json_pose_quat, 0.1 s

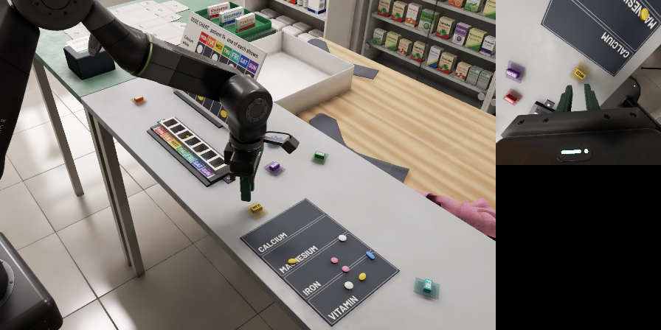R 585 -203 57, 0 0 -100, -84 -54 0, 22. Base. Camera 80 -722 729, 54 55 -64, 71 -70 -1
{"arm": {"position": [0.585, -0.203, 0.057], "rotation": [0.002, -0.879, 0.477, -0.001], "gripper": 0.022}, "base": [0.000, 0.000, 0.000]}

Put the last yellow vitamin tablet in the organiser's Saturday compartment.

{"arm": {"position": [0.574, -0.254, 0.057], "rotation": [0.003, -0.922, 0.387, 0.000]}}
